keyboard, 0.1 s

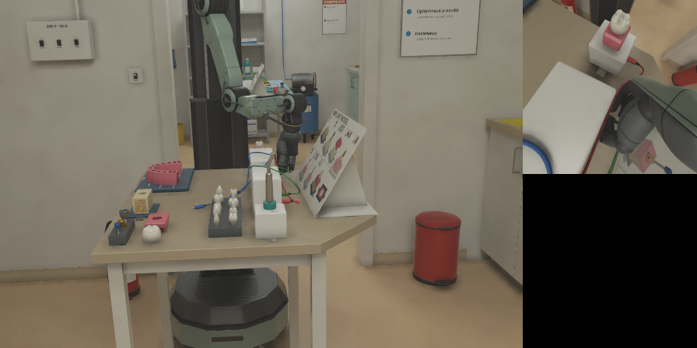R 53 515 1882, -18 83 -54, 0 54 84, 8, tips 22 37 129, 23 77 130, 8 52 88, -13 49 78. Base. Camera 550, -1 26 96, 100 3 0

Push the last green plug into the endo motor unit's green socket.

> d2 z2 middle 0 1 1
